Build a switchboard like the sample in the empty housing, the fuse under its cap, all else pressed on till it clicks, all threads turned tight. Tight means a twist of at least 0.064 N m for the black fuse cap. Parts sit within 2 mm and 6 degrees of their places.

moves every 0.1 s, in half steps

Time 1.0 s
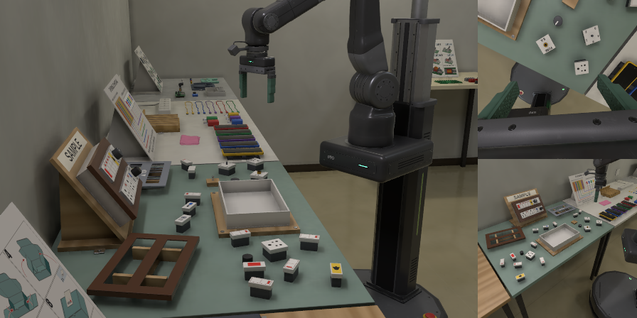C517 R516573651500600500434500575110e590462664

hold
R502494501
R502480501e500482500
R500466500e498466499
R501464498e496460499
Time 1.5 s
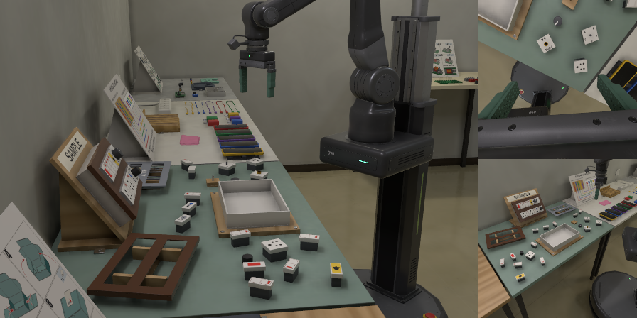C517 R515568651500600500434500575110e591458664

R503476499e498474499
hold
hold
hold
hold
hold
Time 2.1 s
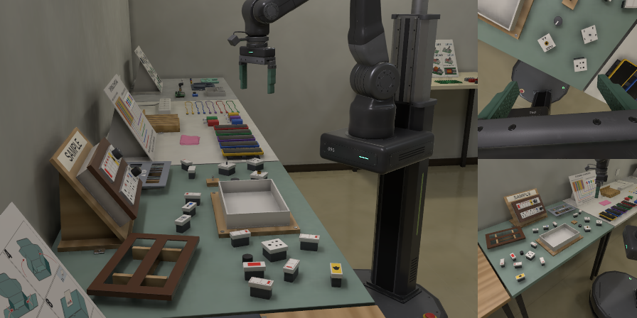C517 R516566651500600500434500575110e590455664

B500501498
B501507490
B503516477
B505526463
B507534451
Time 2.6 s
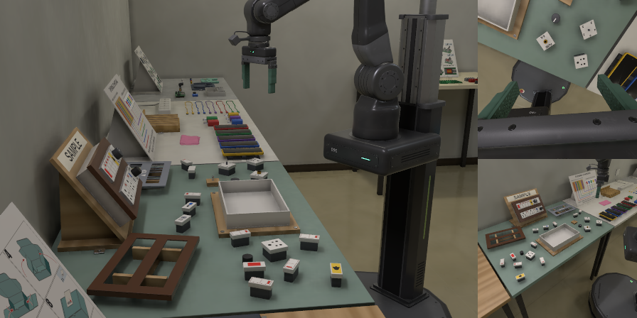C517 R518566653500600500441500580110e593455660

B509540441
B511546433
R500500500 B512549427
B512551424
B512551425
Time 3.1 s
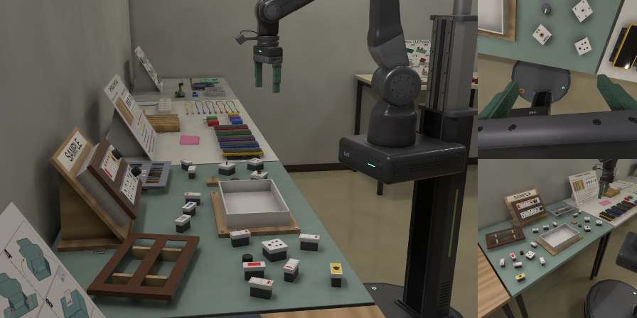C517 R524566657500600500463500593110e599455645

B511550427
B510546432
B509540440
B508534451
B506526462
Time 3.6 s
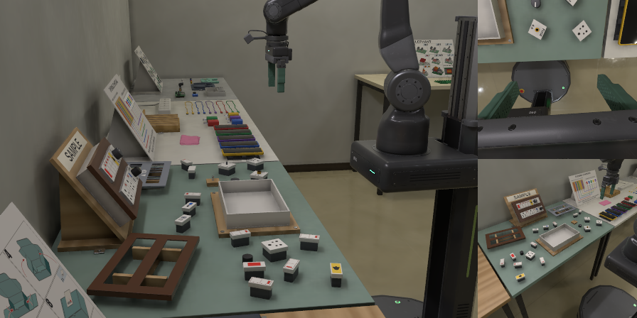C517 R531566658500600500485500599110e601455630

B503517475
B501507489
B506505498
B516510501
B528519500
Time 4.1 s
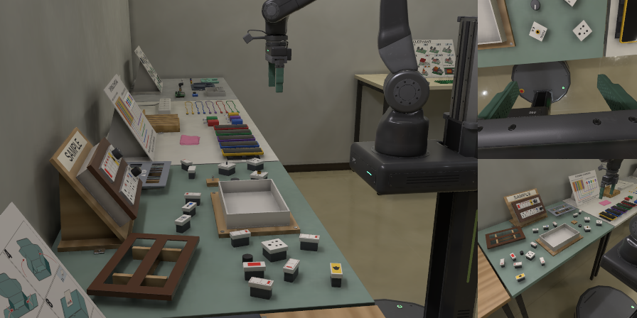C517 R530566658500600500488500599110e598455625

B538527500
B545532500
B549534500
B549534500
B546532500
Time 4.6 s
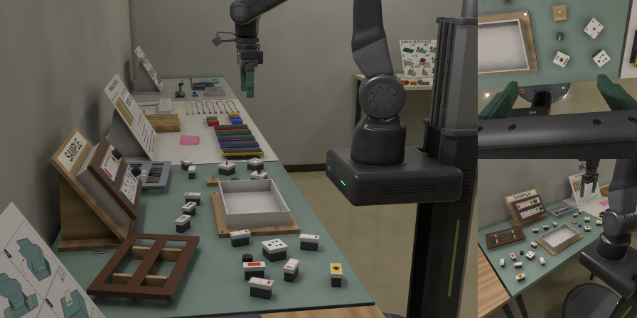C517 R505567636500600500488500599110e577455606

B539527500
B530520500
B518512500
hold
hold
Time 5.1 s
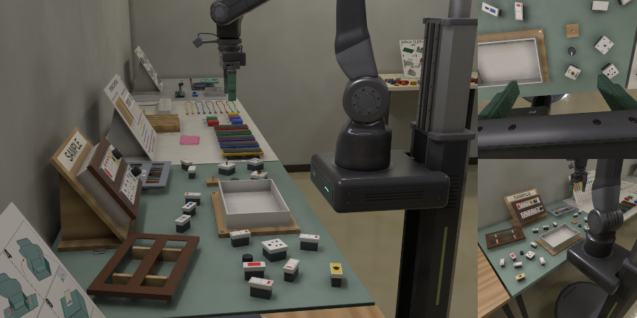C517 R496566627500600500488500599110e565455595

hold
hold
hold
hold
hold
E504498
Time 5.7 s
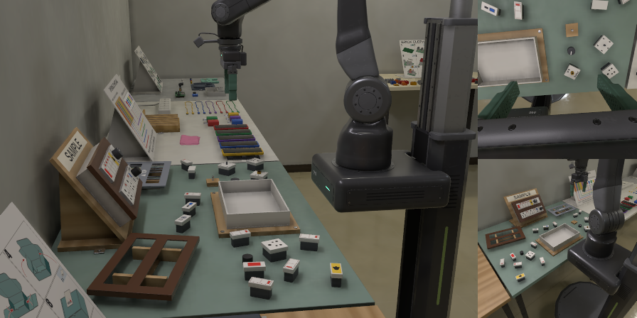C517 R496566627500600500488500599110e565455595

E523491
E550480
E571471
E573471
E552479
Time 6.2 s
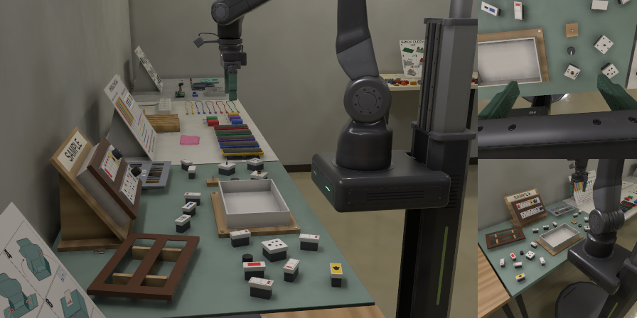C517 R496566627500600500488500599110e565455595

hold
hold
hold
hold
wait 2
R516514472
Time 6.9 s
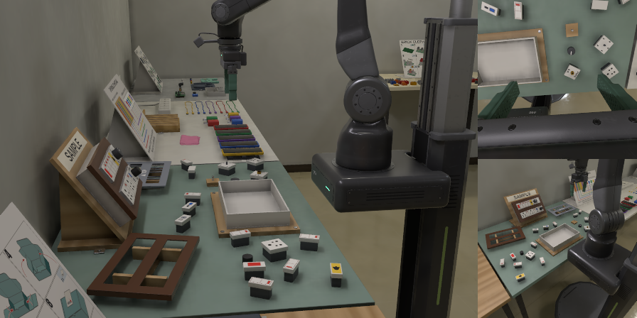C517 R496566627500600500488500599110e565455595

R533530442
R546542417
R554548406
R556550400
R556550400
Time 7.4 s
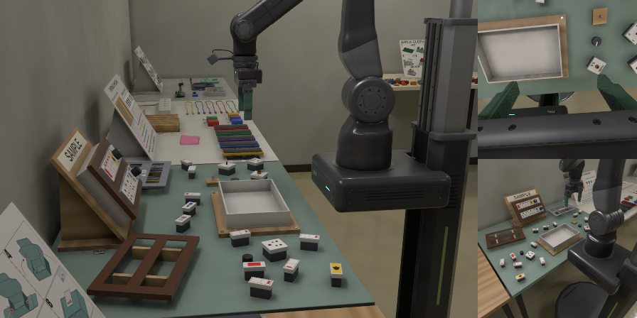C517 R507578606500600500488500599110e571454591

R554550402
R552548406
R544540421
R533530442
R518516470
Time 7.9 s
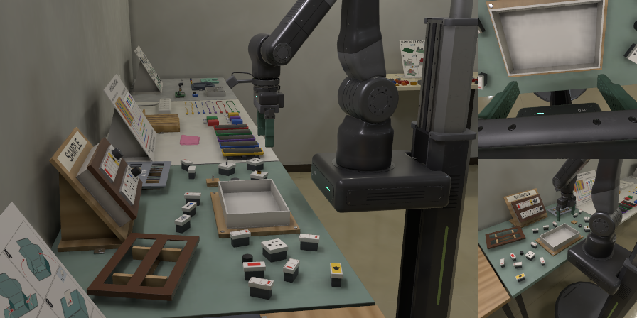C517 R519588585500600501488499599110e571454586

hold
R500500498
hold
R496500503500500500497
R471500523
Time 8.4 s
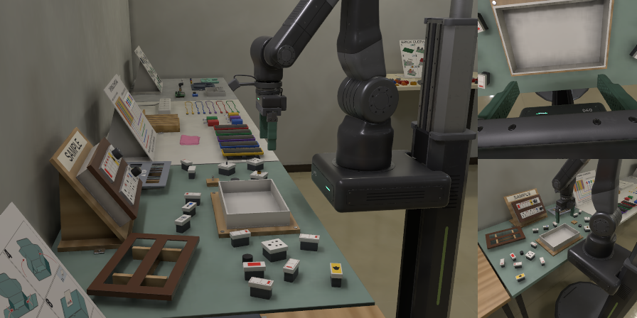C517 R520590583500600500488500599110e571454585

R441500541500502500493
R416500558
R405500569500502500495
R400500575
R398500576502502500495
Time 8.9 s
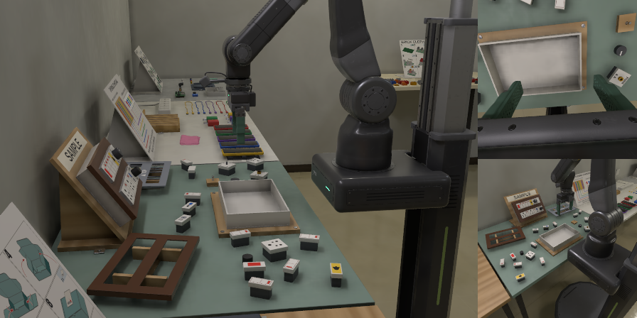C517 R499590598500600499489501599100e554457588

R398498576
R398498574502502500496
R398500574
R398500574500504502496
R398498574
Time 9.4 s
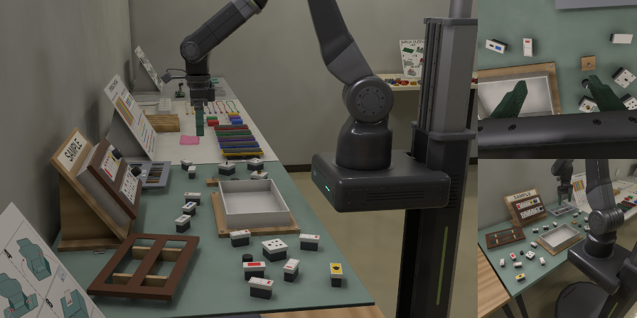C517 R474590616501600500491500600086e533466596

R401498573502502502496
R401502573502502500500
R403508571
R411532566502502502500
R423560557502502502500
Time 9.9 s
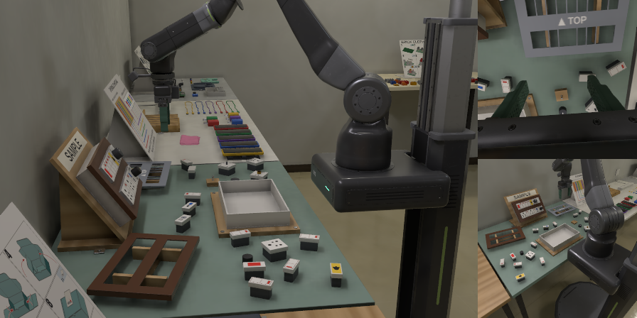C517 R445593638500600500494500600083e514481606

R445590542
R465606526500500502497
R480594512
R489568507
R498536502
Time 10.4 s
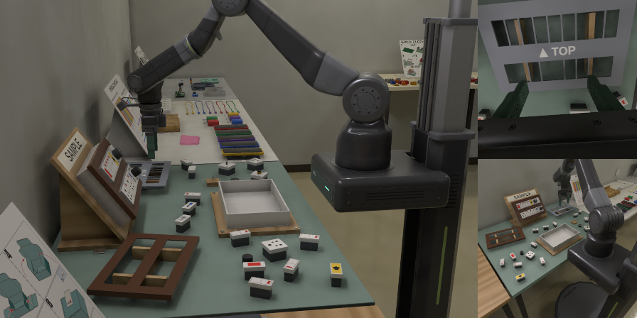C517 R435615645500600500494500600083e499499612

hold
R502500498
hold
hold
hold
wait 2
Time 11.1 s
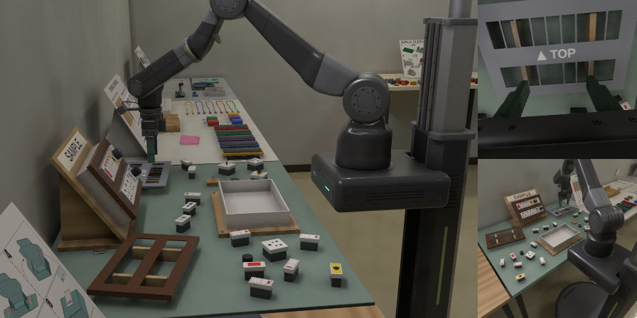C517 R435618645500600500494500600080e499500613

R504496497
hold
hold
hold
R500528500
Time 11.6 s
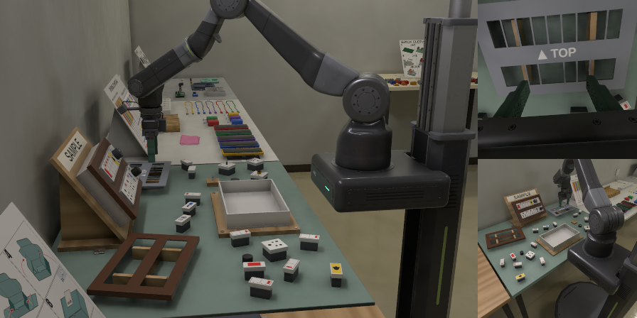C517 R435618645500600500494500600080e499499612

R498556500500502500500
R496566500
R498554498500500500460
R502530498502500500460
R502508498502500500460
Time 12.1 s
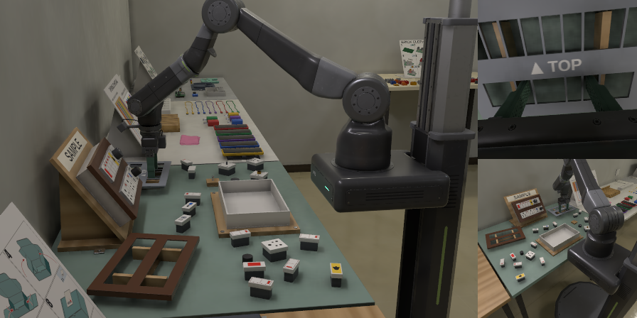C517 R434631645500600500495500600070e493508613

R502498498500500500460
R502498498500500500490
R502498500500500500490
R502494498500500500490
R502476498
R502452498
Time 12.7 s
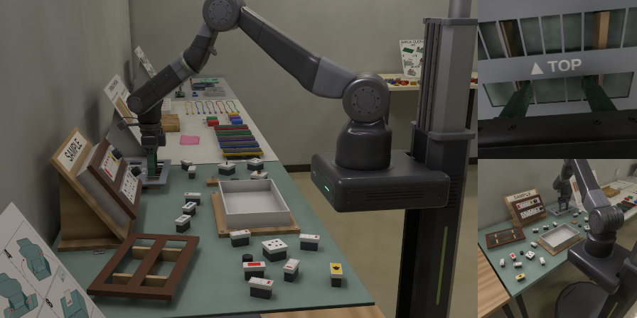C517 R434630645500600500495500600070e494507613

R502424498
R502402498
R509388493
R520392484
R551424462
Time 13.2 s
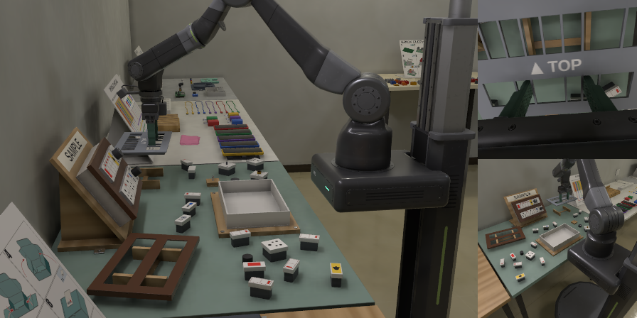C517 R436605644500600500495500600070e504492610

R582460437500498500500
R598484423
R602494420500498500500
R602500422
R604498422498498500500
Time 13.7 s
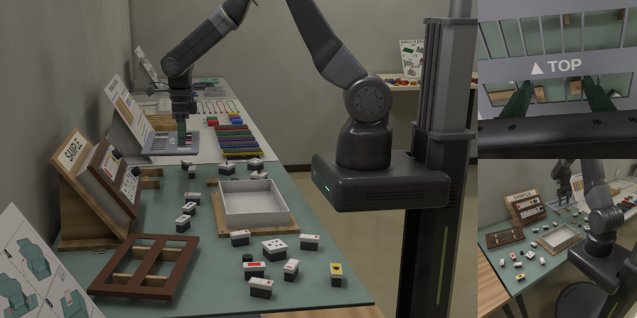C517 R463600623500600500493499600070e520475600

R604498422498496500500
R604498422
R602498422500498498500
R602498422
R602498422500498500500
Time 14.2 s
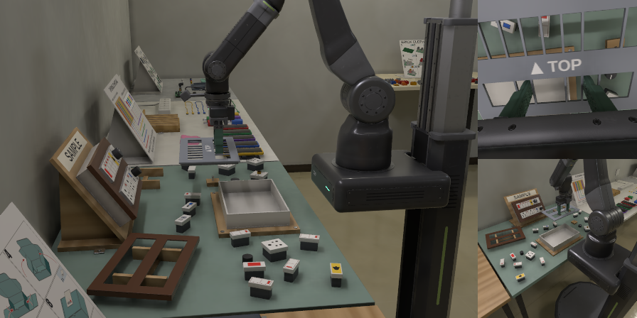C517 R488600604500600501491499600070e537464589

R602500424498496500500
R602504424
R598516425
R582548437500498500500
R560580455
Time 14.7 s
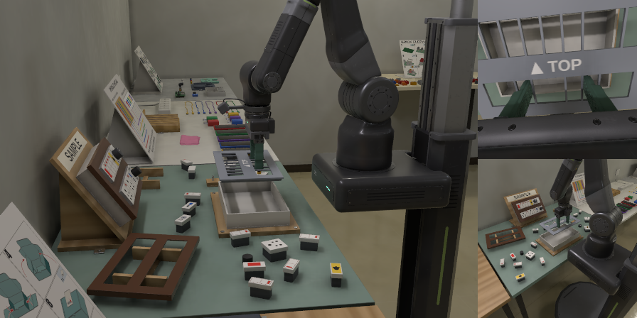C517 R515607583500600501488499599070e547460578

R531586476
R509570491
R500540500
hold
hold
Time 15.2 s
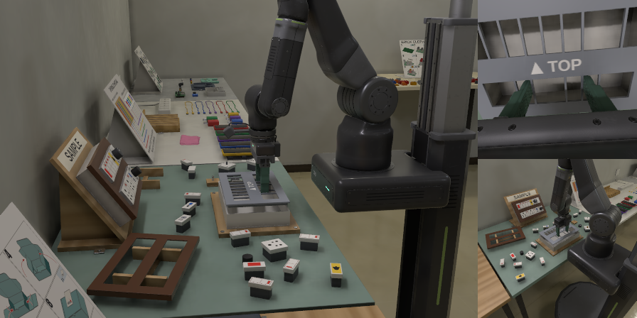C517 R517620581500600500488500599070e530470569

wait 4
R500500502
hold
hold
hold
R502510502
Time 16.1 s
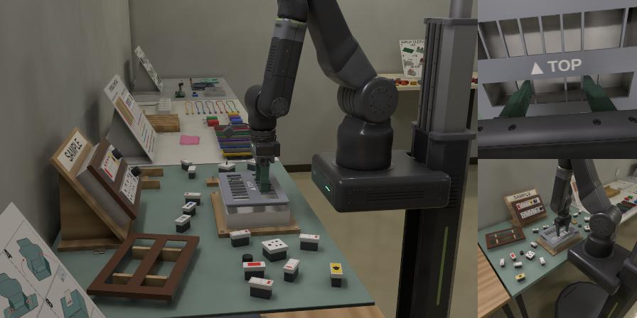C517 R517620582500600500488500599070e530470569

R504518502
R502520502
R500516500
R502514500
R502510500
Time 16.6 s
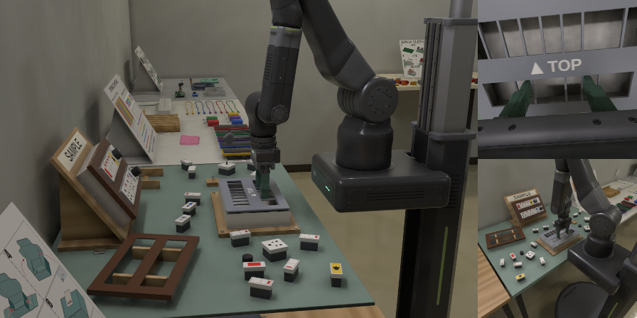C517 R517624582500600500488500599070e524475567

hold
hold
hold
hold
R500508500
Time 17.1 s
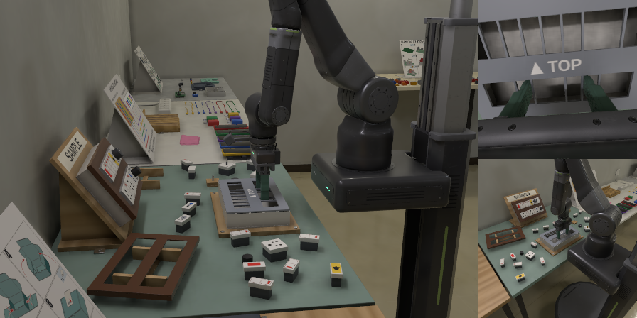C517 R517625582500600500488500599070e523475567

R500512500
R500514500
hold
R500504500
R500496500
R502492500
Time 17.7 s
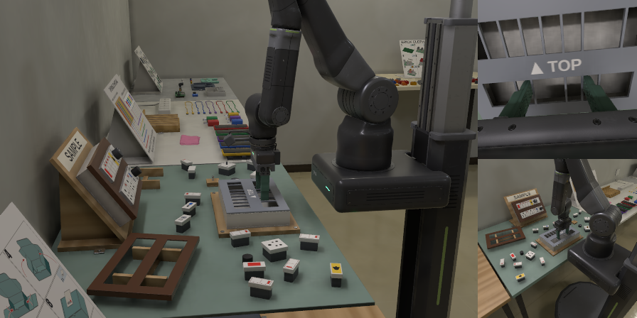C517 R517625582500600500488500599070e523476567

hold
hold
R502494500500498500510
R500494500500498500509
hold
hold
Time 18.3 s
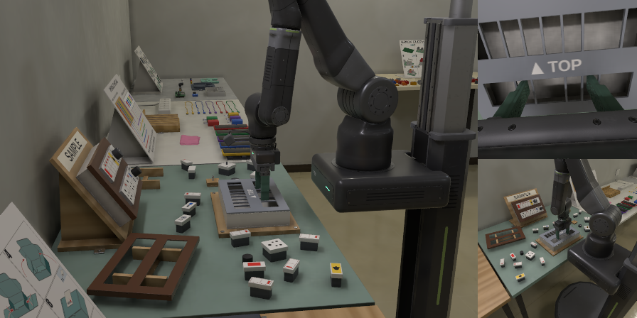C517 R517625582500600500488500599080e523475567

hold
hold
R502496500
R502484500
R502466500
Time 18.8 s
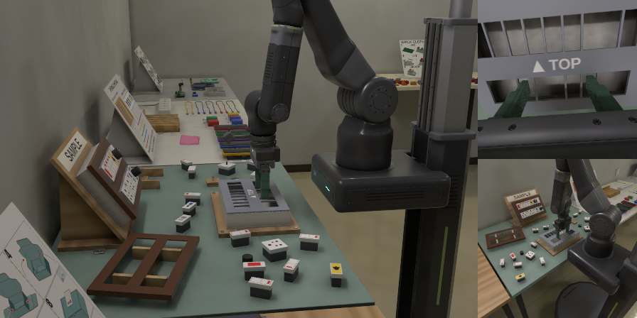C517 R517623582500600500488500599079e526474568

R498434498
R492410487500494500494
R469422456500480500500
R443454425500464500489
R425482404500456500500
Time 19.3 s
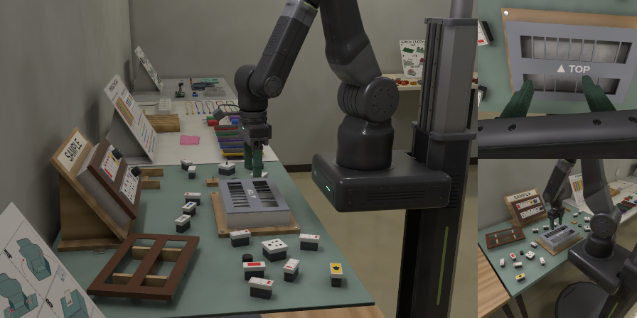C517 R508606570500600500470499595068e546462572

R422494398500454500495
R424500398498454500500
R426500398498452500494
R423500400500452500500
R423498400500454500495
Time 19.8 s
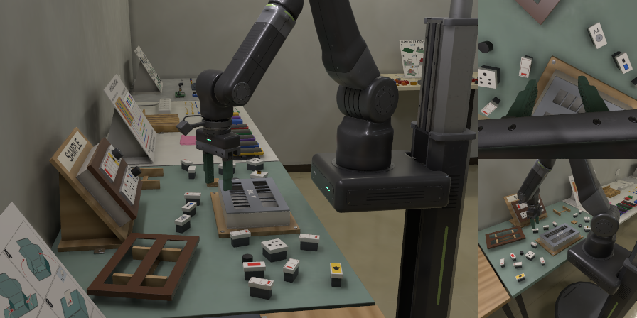C517 R487606543500600501432499573052e538469559

R423500400498454500500
R425500400498454500495
R425500400498454500500
R425498400498454502494
R425498400498454502500
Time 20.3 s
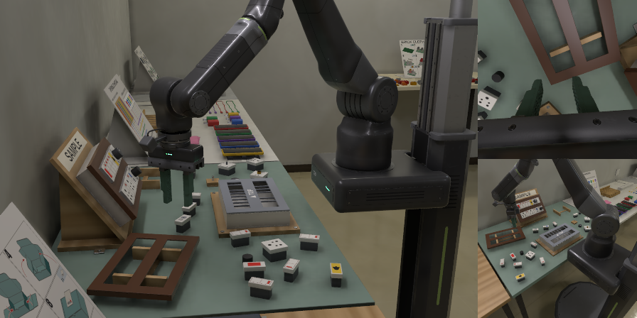C517 R467606516500600500408500538041e528481545

R427498405500454502497
R441498420500462500500
R457498442498474500500
R477498471498486502500
hold
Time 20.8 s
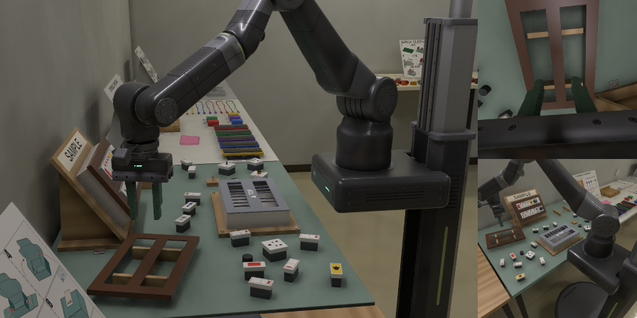C517 R455606500500600500401500513038e521493536

hold
hold
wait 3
R502496502
hold
hold
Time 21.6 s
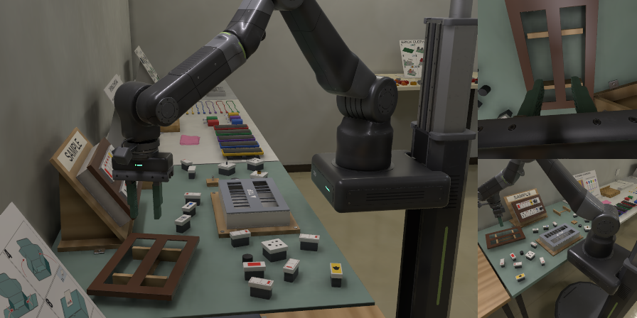C517 R455605500500600500401500514038e521493536

hold
R502538504
R502578504
R502594504
R502584502
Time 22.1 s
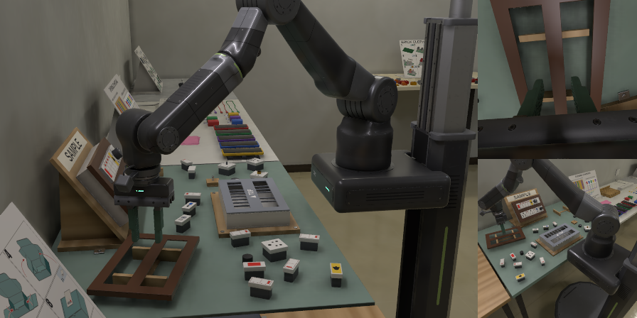C517 R455621500500600500401500514038e517500533

R502568504
R502552504
R502526502
R502508502
hold
R502498502500500500462
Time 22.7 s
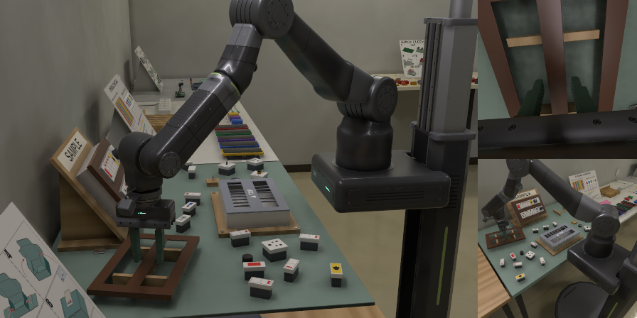C517 R455631500500600500401500514038e514507530

hold
hold
hold
hold
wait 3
R502478502
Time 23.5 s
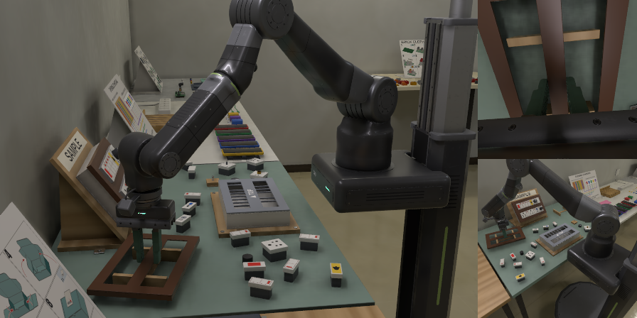C517 R455631500500600500401500514025e514507530

R502454500
R502424500
R505408507
R522414533500496500500
R542438566500494500500
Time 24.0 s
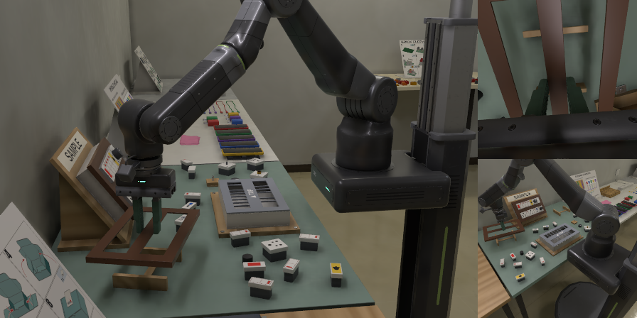C517 R456612503500600500401500512025e520494536

R561466592500492500500
R572486605500492498500
R575496610500490498500
R575498612500490500500
R577498612502490500500
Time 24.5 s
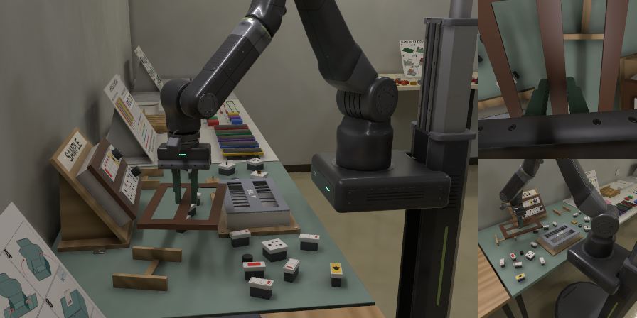C517 R474608529500600499400500504025e529478550

R577498612502490500500
R575498610500490500500
R575498612500492498500
R577498612502492498500
R577500610502490500500
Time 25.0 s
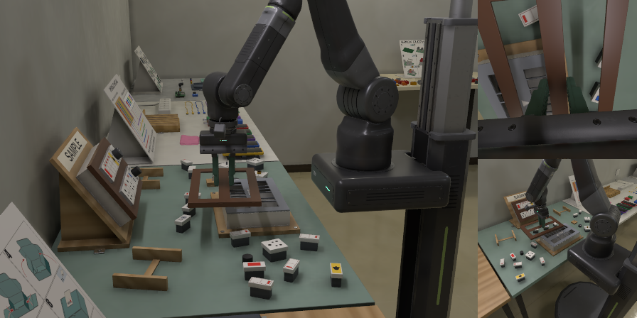C517 R493608556500600500400500496025e537468564

R576508608500490500500
R570522601500490500500
R550540572
R527550540
R510536515502498498500
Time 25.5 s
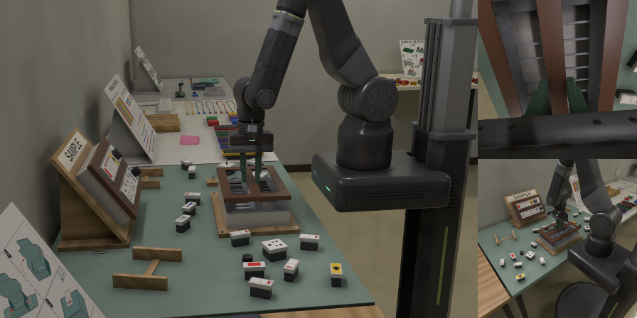C517 R510616581500600500401500489025e533468572

hold
hold
hold
hold
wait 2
R500500498
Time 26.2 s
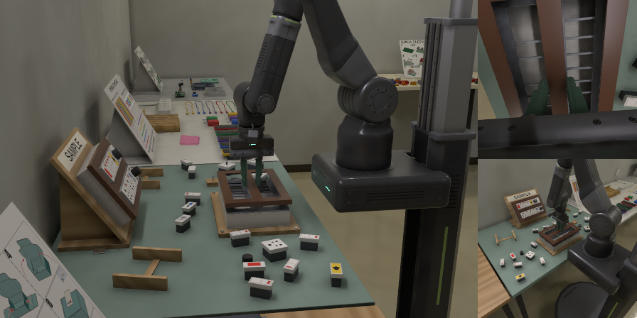C517 R510618581500600500401500488025e531469571

hold
R502500500
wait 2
R502508500
R502516502
R500520502
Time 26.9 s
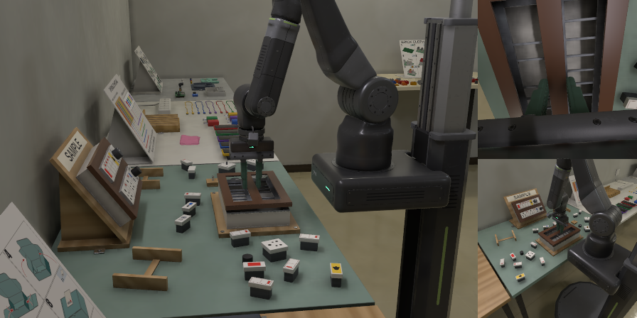C517 R510619581500600500401500488025e528471570

R500516502
R502512500
R502510500
hold
hold
